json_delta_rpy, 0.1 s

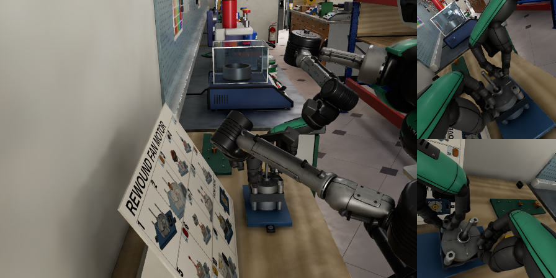R 433 -29 953, 16 15 -98, 78 -62 3, 2, tips 15 38 124, 25 54 125, 6 55 124, -10 41 57, -21 41 51. L 496 33 951, -14 -16 -98, 13 98 -17, 2, tips 16 -39 123, 24 -57 125, 6 -54 124, -10 -41 57, -22 -41 51. Base. Camera 573 762 1363, 3 -92 -39, -100 -2 -3

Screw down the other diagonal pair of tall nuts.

{"right": {"rotation": {"roll": 0.2, "pitch": 0.0, "yaw": -0.5}, "grip": 0.00, "ring": {"ring_x": -0.2, "ring_y": 1.2, "ring_z": -0.7}}, "left": {"rotation": {"roll": -0.1, "pitch": -0.2, "yaw": -0.5}, "grip": 0.00}}
